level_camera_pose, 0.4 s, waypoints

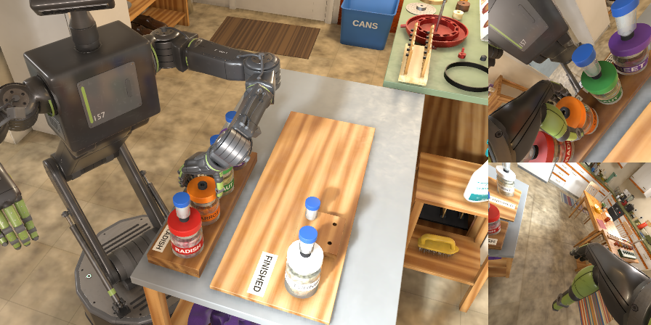R -446 710 609, 0 100 0, 65 0 -76, 96, tips 15 -12 123, 21 106 124, 4 106 125, -13 107 122, -28 104 102. L -101 859 846, 0 100 -1, 77 0 -63, 71, tips 16 -4 124, 21 -89 125, 4 -92 125, -12 -90 121, -28 -88 109. Base. Camera 991, 0 68 74, 100 0 0
R389678402500600500565500424096t500500500i500500500m500500500r500500500l500500500 L475715462500600499577500437071t500500500i500500500m500500500r500500500l500500500 B500500500

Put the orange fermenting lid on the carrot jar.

L475715461500600500577500436079t500505500i500496500m500496500r500496500l501499500
